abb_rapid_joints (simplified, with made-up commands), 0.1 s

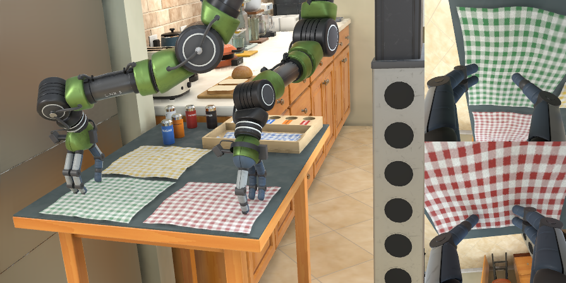R joints -76 11 71 11 -43 163, 192 281 21, 0 0 -100, -4 -100 0, 59, tips 0 -38 146, 12 37 147, -12 37 147. L joints 19 27 55 37 -97 68, 588 329 62, 0 1 -100, -4 -100 -1, 59, tips 0 38 146, 12 -37 146, -12 -37 146. Torso joints 807. Base. Camera -188 1393 525, 37 -88 -29, -93 -36 -9
T_ROB_R: MoveAbsJ [-76.0,11.0,71.2,11.1,-43.1,162.9], v10, fine, tool0;
T_ROB_R: g_MoveTo 58.6;
T_ROB_R: Set_thumb [0.0,-38.5,145.7];
T_ROB_R: Set_index [11.5,37.2,146.6];
T_ROB_R: Set_middle [-11.5,37.3,146.9];
T_ROB_L: MoveAbsJ [19.0,27.3,54.5,36.5,-96.9,68.0], v10, fine, tool0;
T_ROB_L: g_MoveTo 58.5;
T_ROB_L: Set_thumb [0.0,38.4,145.6];
T_ROB_L: Set_index [11.5,-37.3,146.5];
T_ROB_L: Set_middle [-11.5,-37.1,146.3];
Set_torso [807.2];
Set_base [0.0,0.0,0.0];

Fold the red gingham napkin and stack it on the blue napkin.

T_ROB_R: MoveAbsJ [-76.0,11.2,70.2,11.3,-42.3,162.6], v40, fine, tool0;
T_ROB_R: g_MoveTo 58.8;
T_ROB_R: Set_thumb [0.0,-38.3,145.7];
T_ROB_R: Set_index [11.5,37.6,146.6];
T_ROB_R: Set_middle [-11.5,37.7,146.9];
T_ROB_L: g_MoveTo 59.0;
T_ROB_L: Set_thumb [0.0,38.7,145.6];
T_ROB_L: Set_index [11.5,-37.7,146.5];
T_ROB_L: Set_middle [-11.5,-37.2,146.3];
